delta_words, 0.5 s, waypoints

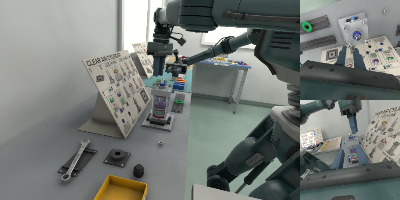R 127 177 856, -32 1 -95, -95 0 32, 34. L 45 156 707, -1 100 0, -65 -1 -76, 21. Base. Camera 1143, 3 37 93, 100 -7 0

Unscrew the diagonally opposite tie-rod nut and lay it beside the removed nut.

R right 0 L left 1 down 39 cw 3 B500500500
